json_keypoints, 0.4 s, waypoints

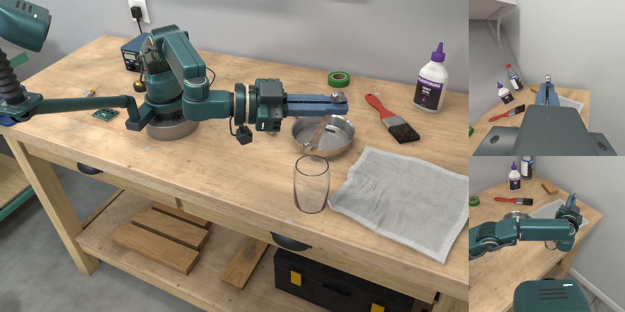R 473 -200 258, 91 39 -13, 33 -88 -34, 4. Camera 557 -785 640, -34 70 -63, 93 36 -10
{"arm": {"points": [363.3, -246.6, 273.6, 469.1, -189.9, 262.4, 476.9, -210.8, 254.4]}}

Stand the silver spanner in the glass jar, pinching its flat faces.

{"arm": {"points": [362.5, -239.9, 217.7, 469.0, -186.2, 201.5, 475.7, -204.5, 196.9]}}
